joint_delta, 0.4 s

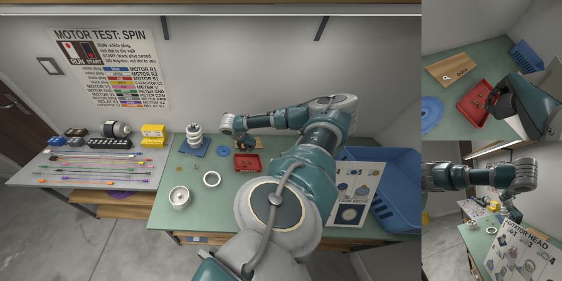R joints 77 101 -105 108 61 -93 146, 237 -575 131, 0 -1 -100, -68 -73 1, 3, tips 15 33 124, 16 57 126, 6 44 67, -10 41 60, -21 40 54. Torso joints 768. Base. Head -55 45. Camera 98 -73 692, 40 -58 -71, -82 -57 0

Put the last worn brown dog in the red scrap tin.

R442553426512445633513498t501506498i501494498m500500499r499501499l500500500 B500500500
